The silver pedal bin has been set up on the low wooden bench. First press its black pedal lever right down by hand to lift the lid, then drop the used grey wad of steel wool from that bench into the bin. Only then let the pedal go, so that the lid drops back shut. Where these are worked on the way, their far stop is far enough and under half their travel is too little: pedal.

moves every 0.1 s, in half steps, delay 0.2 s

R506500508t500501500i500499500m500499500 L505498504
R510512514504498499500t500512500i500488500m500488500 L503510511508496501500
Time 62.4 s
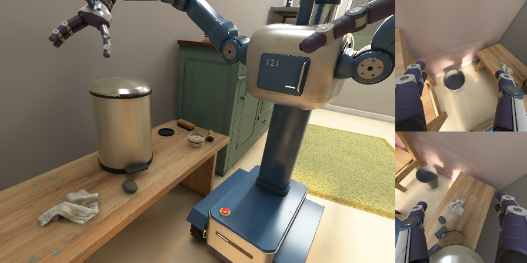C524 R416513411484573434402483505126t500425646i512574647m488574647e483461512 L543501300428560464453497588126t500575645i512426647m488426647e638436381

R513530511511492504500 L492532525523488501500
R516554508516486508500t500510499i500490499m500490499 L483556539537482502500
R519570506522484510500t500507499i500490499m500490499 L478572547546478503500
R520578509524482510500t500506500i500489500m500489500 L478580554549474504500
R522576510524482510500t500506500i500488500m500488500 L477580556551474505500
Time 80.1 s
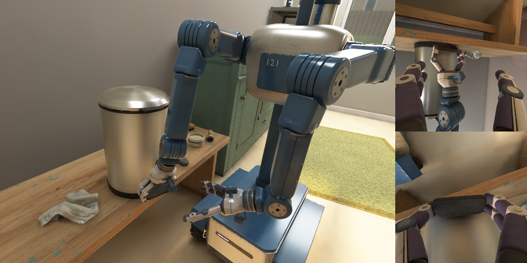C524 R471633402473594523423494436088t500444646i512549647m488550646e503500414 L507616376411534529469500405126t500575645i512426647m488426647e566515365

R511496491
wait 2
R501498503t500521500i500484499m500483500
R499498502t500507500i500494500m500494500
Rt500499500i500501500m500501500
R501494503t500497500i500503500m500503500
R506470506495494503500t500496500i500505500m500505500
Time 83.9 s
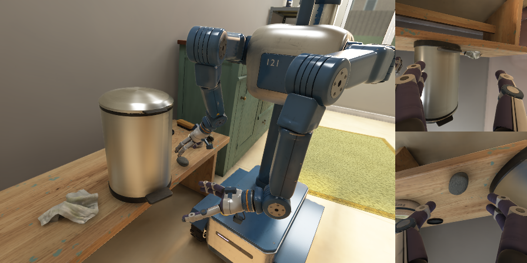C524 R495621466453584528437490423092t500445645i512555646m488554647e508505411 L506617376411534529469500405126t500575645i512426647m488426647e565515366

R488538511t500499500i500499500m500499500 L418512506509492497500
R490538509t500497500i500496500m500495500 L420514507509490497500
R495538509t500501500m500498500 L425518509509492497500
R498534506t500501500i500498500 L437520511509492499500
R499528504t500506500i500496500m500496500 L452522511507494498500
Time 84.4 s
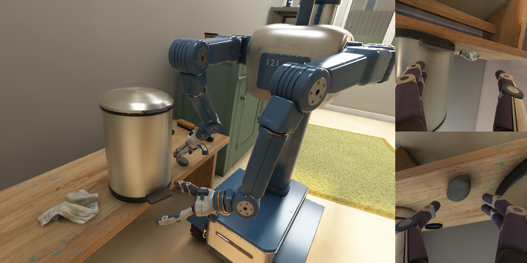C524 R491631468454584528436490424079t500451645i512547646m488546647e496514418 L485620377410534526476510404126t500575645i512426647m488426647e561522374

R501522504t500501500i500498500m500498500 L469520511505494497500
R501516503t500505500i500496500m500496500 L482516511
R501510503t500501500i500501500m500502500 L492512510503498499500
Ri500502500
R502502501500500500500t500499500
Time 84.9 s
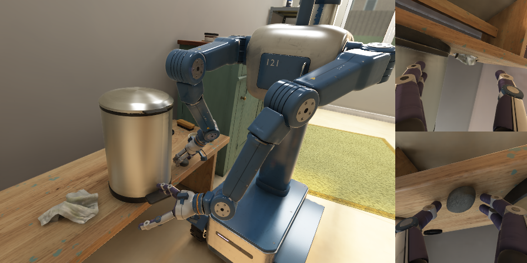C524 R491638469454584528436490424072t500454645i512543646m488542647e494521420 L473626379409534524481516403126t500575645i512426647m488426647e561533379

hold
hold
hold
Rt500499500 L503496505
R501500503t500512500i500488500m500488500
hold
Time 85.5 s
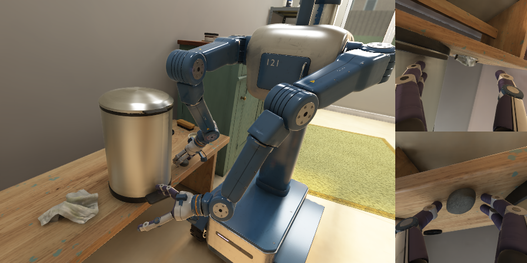C524 R491638469454584529436491424072t500455645i512544646m488544647e494521420 L472628379409534524481517403126t500575645i512426647m488426647e562535379

Rt500512500i500488500m500488500
Rt500501500i500499500m500499500
Rt500505500i500496500m500496500
Rt500508499i500494499m500494499
Rt500510499i500492499m500493499
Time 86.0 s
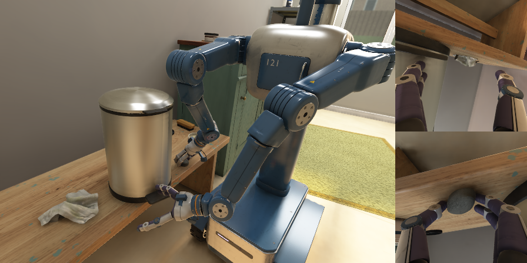C524 R491638469454584529436491424051t500465645i512533647m488533647e494521420 L472628379409534524481516403126t500575645i512426647m488426647e562535379

Rt500509498i500492499m500493499
Rt500508498i500492499m500494499
Rm500494499
Rt500504500m500496500
Rt500502500i500496499m500498500
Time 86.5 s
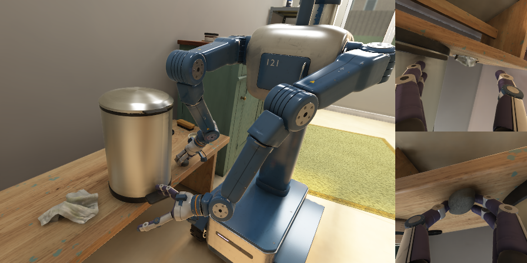C524 R491639468454584528436490424036t500474644i512528646m488526646e494521420 L472628379409534524481516403126t500575645i512426647m488426647e562535379

Rt500501501i500497500m500499500
Rt500500501
Ri500498500m500500501
Rt500501500
R497484503505502497500
R493458502511506493500i500498500
R491430503516510491500
R492408506521512488500
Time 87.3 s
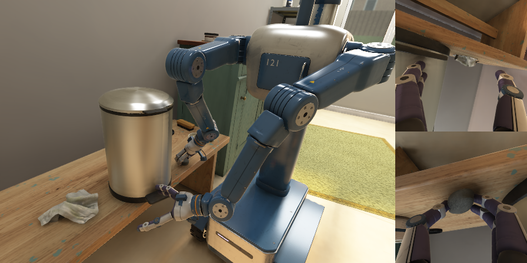C524 R490636469455584531435493424036t500473646i512526646m488526647e494520420 L472628379409534524481516403126t500575645i512426647m488426647e562535379

R494402506522512486500t500501500i500498500 L505498504
R496402507520512486500 L505508504
R499408508519510487500 L504516506
R501414509516510489500 L504518506
R501418509514510490500 L506516506
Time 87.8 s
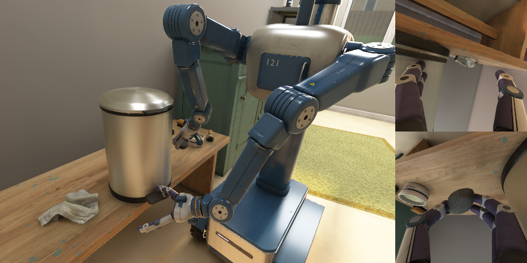C524 R488613469469582548428513432037t500472646i512527647m488526647e492491423 L472630379409534524481517403126t500575645i512426647m488426647e562537379

R502418507514508490500 L508520507
R504416506514508490500 L509526510i500503501
R505412504514508490500 L511530510i500505502
R505402504512506489500 L511530512
R506400502510504491500 L511526512i500507503
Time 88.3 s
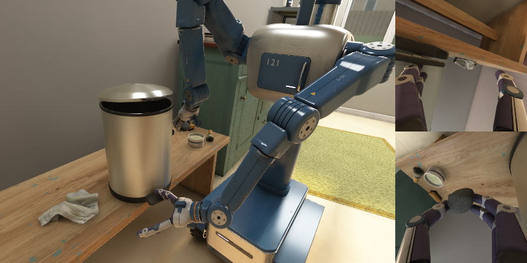C524 R490590470481578560425528440038t500472646i512527647m488526647e495466434 L471633378409532525481520404126t500575645i512422645m488426647e565544380

R504404499509504492500 L513520511
R503410497509502492500 L513514511i500508503
R499422496506500494500 Li500508503
R496440494
R495462496503500499500 Li500508503
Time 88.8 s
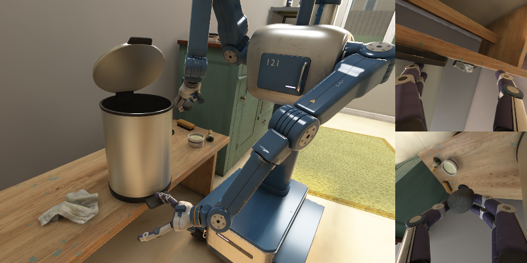C524 R491565469489575565426537444038t500472646i512527647m488526647e509444449 L472637378409533525481521404126t500575645i512424645m488426647e568549381

Li500508503
Li500508504
hold
Li500508503
Li500508503
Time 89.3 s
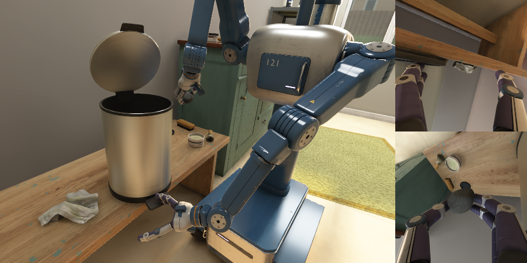C524 R491559468489575566427539444038t500472646i512527647m488526647e515439455 L472638379409533524481519404126t500575645i512425646m488426647e568550381

L508496507i500508503
R497500501
hold
Li500508502
hold
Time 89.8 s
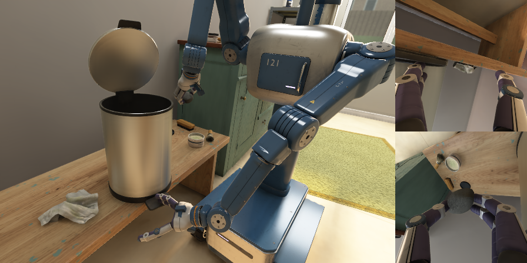C524 R491559468489574566427539444038t500472646i512527647m488526647e514439455 L472638379409534524481518404126t500575645i512426647m488426647e568550382

R501500503
R500496500498498499500
R492474491497496497500
R482448479495492496500
R468432462492488499500 Li500509503
R455428447489484503500
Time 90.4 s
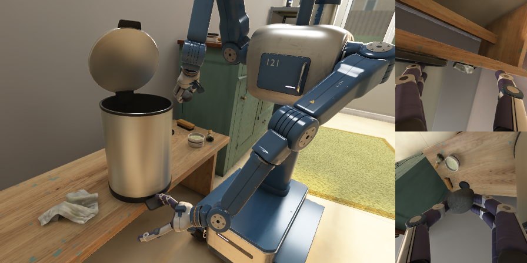C524 R489556466489576565428539442038t500472646i512527647m488526647e516437457 L472638379409534524481518404126t500575645i512426646m488426647e568550382

R443438437484482503500
R436454432482480502500
R429474428478480503500
R429492423475478504500 Li500508503
R436518428473476504500
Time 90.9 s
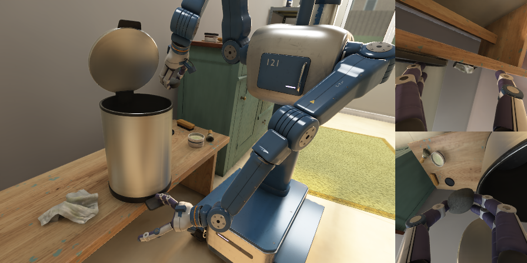C524 R475541450479583551438529427038t500472646i512527647m488526647e523432468 L472638379409534524481518403126t500575645i512426646m488426647e568550382

R445540433473476506500
R457554441473478506500
R468558451475480504500
R479550463480484502500
R487540475485488501500
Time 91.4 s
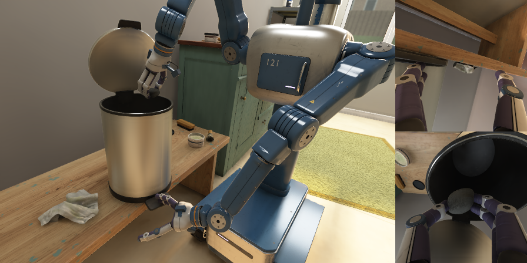C524 R460549431468591525454508412038t500472646i512527647m488526647e513436467 L472638379409534524481518404126t500575645i512426647m488426647e568550381

R496522488
hold
hold
hold
R499500504
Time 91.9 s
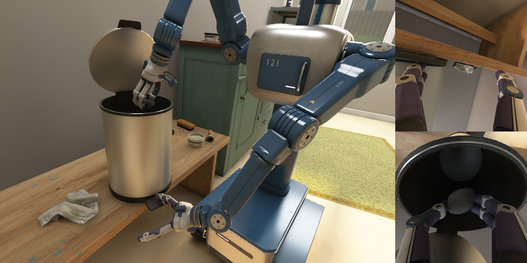C524 R458555425466593515460500408038t500472646i512527647m488526647e507439465 L472638379409534524481518404126t500575645i512426647m488426647e568550381

hold
Rt500500499i500499500m500501500
Rt500495500i500504500m500506500
Rt500490500i500510500m500512500
Rt500490500i500511500m500512500
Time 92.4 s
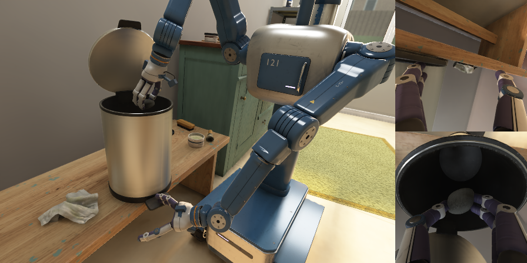C524 R458555425466593515460500408039t500471646i512528647m488526647e507439465 L472638379409534524481518404126t500575645i512426647m488426647e568550381

Rt500492499i500509499m500509499
hold
Ri500502500
hold
hold
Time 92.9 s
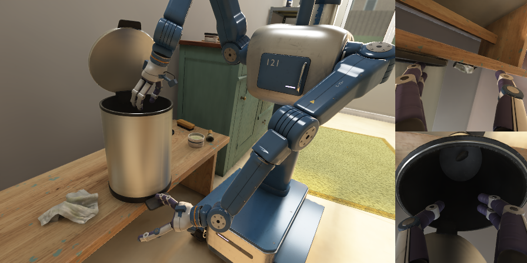C524 R458556426466593515460500408063t500459645i512540646m488539646e507439465 L472638379409534524481518404126t500575645i512426647m488426647e568550382

hold
hold
hold
hold
hold
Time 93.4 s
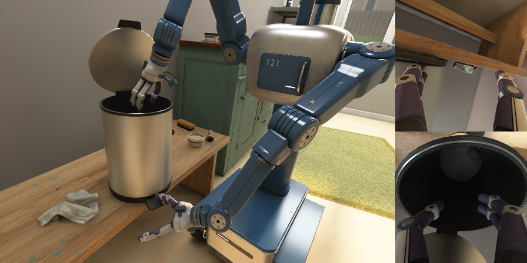C524 R458555426466593515460500408064t500459645i512540647m488540646e507439465 L472638379409534524481518404126t500575645i512426647m488426647e568550382

hold
hold
hold
R499476491500496500500t500497501i500504500m500504501
R498454474500492500500t500485501i500516500m500516501
R494446447500490500500t500477500i500522500m500522500 Li500508503
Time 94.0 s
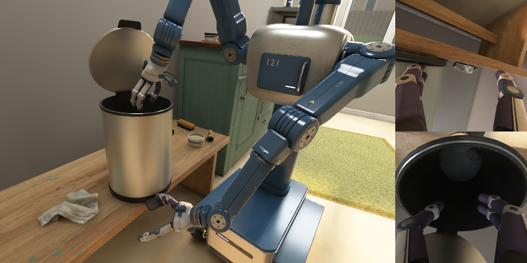C524 R458555425466593515461500408064t500459645i512540647m488540646e507439465 L472638379409534524481518404126t500575645i512426647m488426647e568550382

R489454425500488500500t500482499
R486468411500488500500 Li500507503
R487476407498488499500t500497500
R486482403498488499500
R488486405498486499500
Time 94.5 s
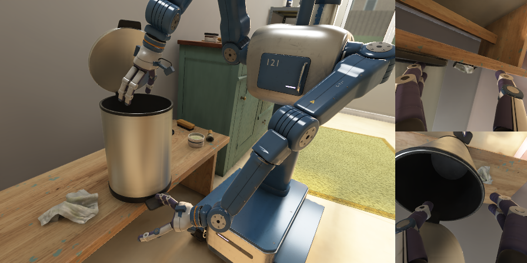C524 R455544407465593512470501405107t500437645i512562647m488561647e517438455 L472638379409534524481518403126t500575645i512426647m488426647e568550382

R486490403498486499500
R488492405497488501500
R488494411499488502500
R490494423500490500500 L508492507i500508502
R493496441498492499500 L506478506
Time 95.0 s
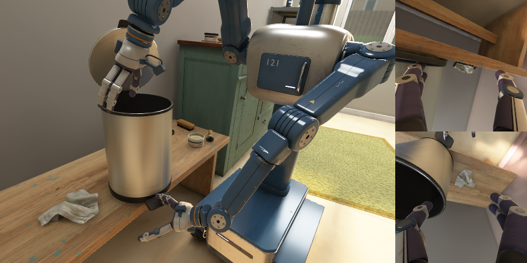C524 R452541381463593508480500402109t500436646i512562647m488562647e519446439 L472638379409534524481518404126t500575645i512426647m488426647e568550381

R495498458498494499500 L504460506i500507502
R499498478 L503444505
L505444504i500501500
L519448500i500498499
L539458496i500495498
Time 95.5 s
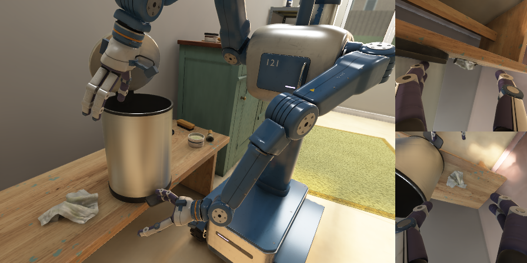C524 R450540369464593506486501401109t500436646i512562647m488562647e516454430 L472631379409534524481517403126t500575645i512432649m488426647e564541379

L565466494i500494498
L587470493
L594478496
L596484498
L591490499
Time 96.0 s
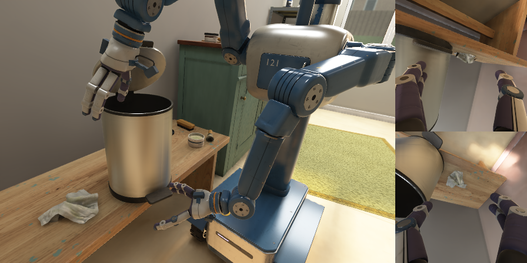C524 R450540369464593506486501401109t500436646i512562647m488562647e516454431 L487622376409535523481516403126t500575646i512427647m488426647e561524375

L580494500
L565496501
L546496503
L525496502
L509498503500500500500
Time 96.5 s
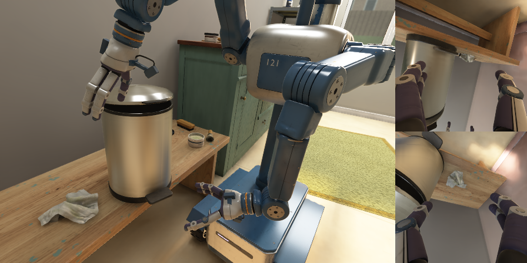C524 R450540369464593506486500401109t500436646i512562647m488562647e516454431 L507620375409534523481516403126t500575646i512427647m488426647e565519367

hold
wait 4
R505496504
hold
hold
hold
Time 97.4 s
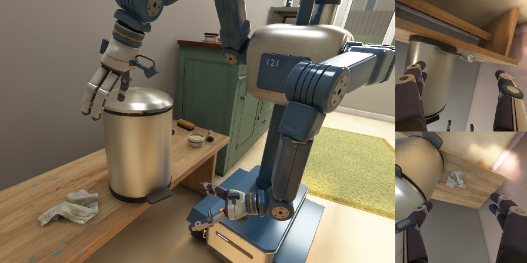C524 R450540369464593506486500401109t500436646i512562647m488562647e517454431 L509620376409534523481517403126t500575646i512427647m488426647e566519365

R513524500497504501500
R525554500495512503500
R536580499495516503500
R539590503495520503500
R540596511494522500500
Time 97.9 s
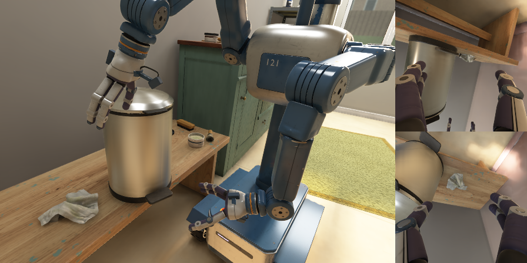C524 R453548369463593506480498402109t500436646i512562647m488562647e518455429 L509620376409534523481516403126t500575646i512427647m488426647e566519365

R540596520494522500500
R538594532496522501500
R535590541496522499500
R532586549497522497500
R531584553499522497500
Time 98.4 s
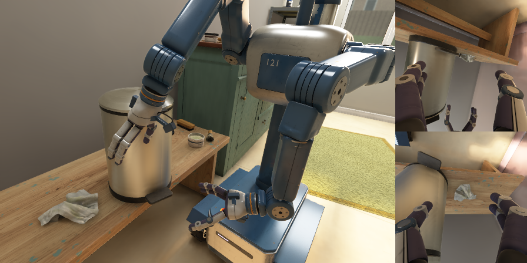C524 R462573373463593510461494408109t500436646i512562647m488562647e521463421 L509620376409534523481517403126t500575646i512427647m488426647e566519365

R532586555499522497500
R531588553498522499500
R530588548498522499500
R530588544501522498500
R526592542501522498500
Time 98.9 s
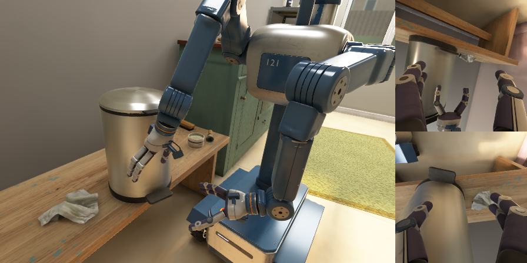C524 R470597387467593515443494418109t500436646i512562647m488562647e519472416 L509620376409534523481516403126t500575646i512427647m488426647e566519365

R521594537498520499500
R513590530498518499500
R507582523498516499500
R501568515497512501500
R499554508497508501500
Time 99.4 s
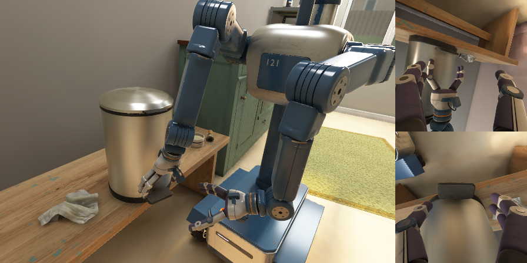C524 R475621396472594521429495430109t500436646i512562647m488562647e512489412 L509620376409534523481516403126t500575646i512427647m488426647e566519365

R500538506
R500526506498502499500
R501512504
hold
R501496503499500502500
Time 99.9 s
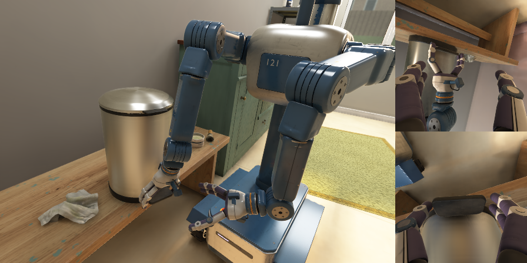C524 R474633397474594522425494434109t500436646i512562647m488562647e507501412 L509620376409534523481516403126t500575646i512427647m488426647e566519365

hold
hold
R503498503t500507500i500495500m500494500
R505498504t500513500i500489500m500488500
Ri500489500m500488500
R503496503500502500500t500504500i500489500m500488500
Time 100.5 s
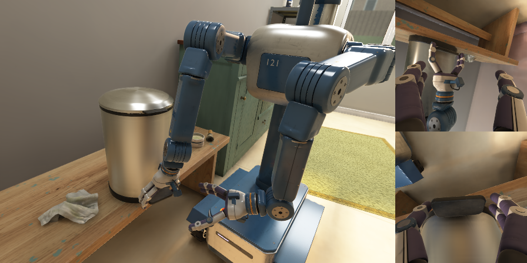C524 R474633397473594522425494434106t500438646i512561647m488561647e507501412 L509620376409534523481517403126t500575646i512427647m488426647e566519365

R503496503t500495500i500501500m500499500
Rt500505501i500496500m500493500
Rt500518501i500489500m500486500
Rt500525500i500482500m500479500
hold
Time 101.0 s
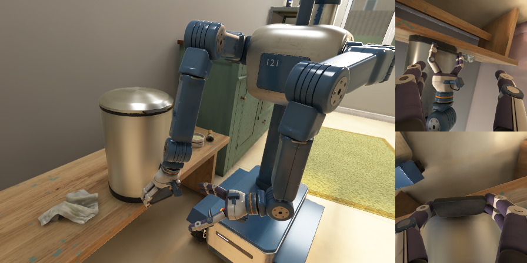C524 R475633398474594522424494435092t500442646i512552647m488552646e507501412 L509620375409534523481517403126t500575646i512427647m488426647e566519365

R498498506t500526498i500478498m500474498
R490498516i500479498
R482498530499502502500m500475498
R472496545500504500500
R465496554500504500500
R461498559500504500500
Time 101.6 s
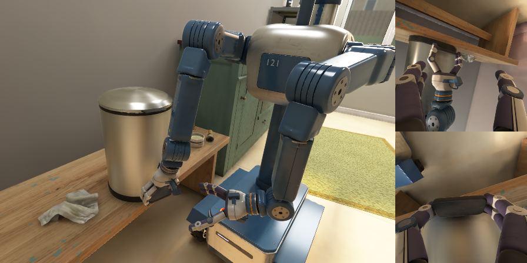C524 R473633399474594522424494435087t500445646i512549647m488551646e505501412 L509620375409534523481517403126t500575646i512427647m488426647e566519365

R461496559501506503500
R461496561501506503500
R463496559
R463496561502506501500
R463496559
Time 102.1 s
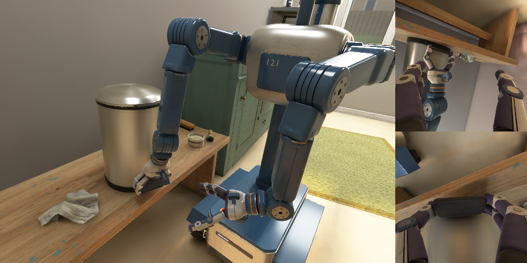C524 R463633412475594522422494438088t500445646i512549647m488551646e494499419 L509620375409534523481517403126t500575646i512427647m488426647e566519365

R463496559501506503500
R463496559
R463496561502504501500
R463496559502504501500
R466496556501506503500
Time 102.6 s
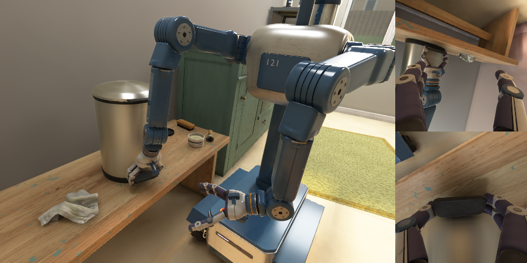C524 R453633424476594523420494440088t500445646i512549647m488550646e483499429 L509620375409534523481517403126t500575646i512427647m488426647e566519365

R470496553
R476496545
R484496535500502500500
R492496523
hold
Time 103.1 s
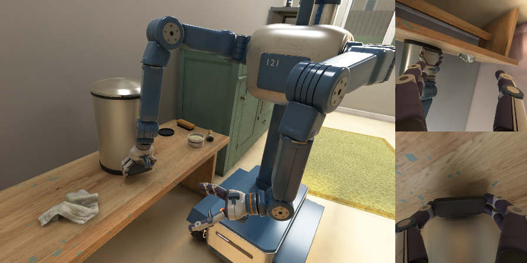C524 R445633436476594524418494443088t500445646i512549647m488550646e475499440 L509620375409534523481517403126t500575646i512427647m488426647e566519365

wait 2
R504496508t500520500i500485500m500482500
R504498506t500507500i500495500m500494500
R504498506500500500500t500499500i500501500m500501500
R504492508t500497500i500503500m500503500
R504472508t500496500i500505500m500505500
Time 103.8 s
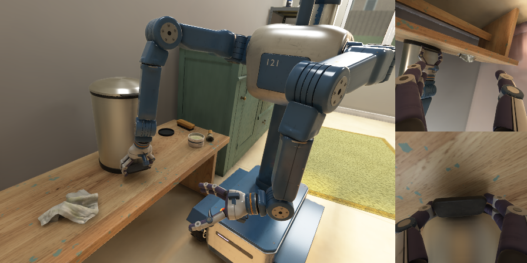C524 R443633437477594524418494443088t500444646i512549647m488551646e474499442 L509620376409534523481517403126t500575646i512427647m488426647e566519365

R506446506t500493500i500510500m500509500
R511426497i500509500m500506500
R517420487t500499500i500505500
R530446468t500502500
R539480454t500503500
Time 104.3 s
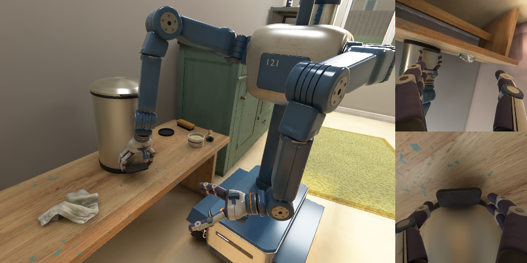C524 R444624436477594524418494443105t500437645i512558647m488559647e474490445 L509620376409534523481516403126t500575646i512427647m488426647e566519365

R538500456
R527504469
R517504487
hold
hold
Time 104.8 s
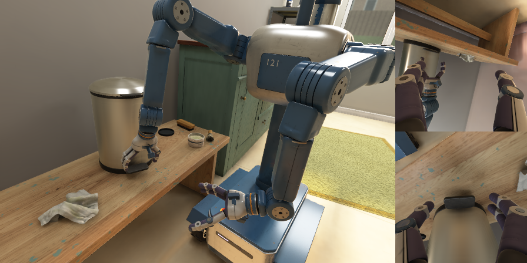C524 R452618426477594524418494443103t500439645i512560647m488559647e482485435 L509620375409534523481517403126t500575646i512427647m488426647e566519365

hold
hold
hold
R500498506
hold
hold
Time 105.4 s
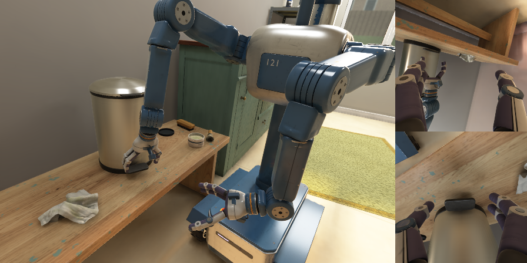C524 R452618425477594524418495443103t500439645i512560647m488559647e483485434 L509620376409534523481516403126t500575646i512427647m488426647e566519365

hold
hold
hold
hold
hold
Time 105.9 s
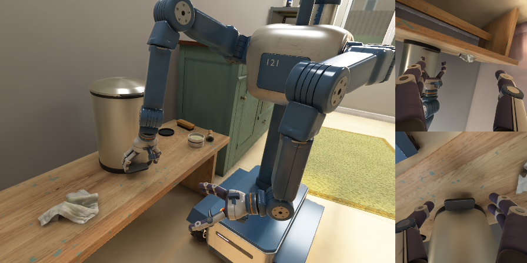C524 R452618425477594524418494443103t500439645i512560647m488559647e483485434 L509620376409534523481517403126t500575646i512427647m488426647e566519365

hold
hold
hold
hold
hold
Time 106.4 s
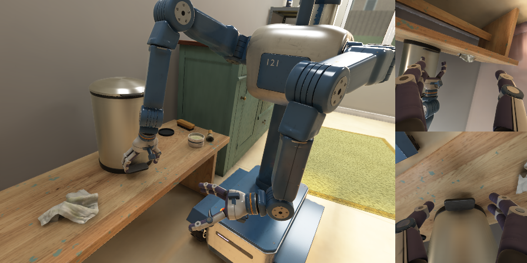C524 R452618425477594524418495443103t500439645i512560647m488559647e483485434 L509620376409534523481517403126t500575646i512427647m488426647e566519365

done
